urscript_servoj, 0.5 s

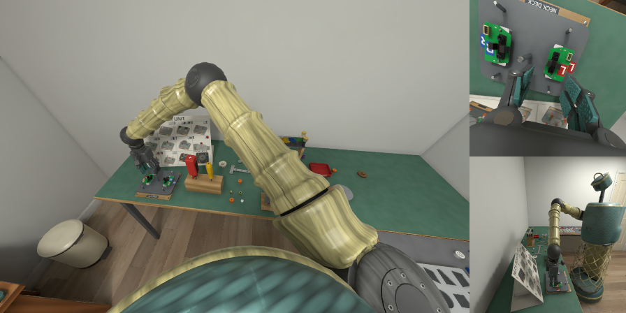R joints 109 -5 40 70 -46 -55 83, 838 151 74, 0 0 -100, 52 85 0, 60. Torso joints 672. Base. Head -24 44. Camera 126 -34 725, 66 -30 -69, -41 -91 0
servoj([1.9081, -0.0928, 0.7050, 1.2215, -0.8066, -0.9553, 1.4494])
rq_move(118)
set_torso([0.672])
set_base([0.000, 0.000, 0.0000])
set_head([-0.4258, 0.7657])

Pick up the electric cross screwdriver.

servoj([2.0293, -0.0113, 0.7681, 1.3377, -0.8196, -1.0159, 1.3140])
set_base([0.000, 0.000, -0.0005])
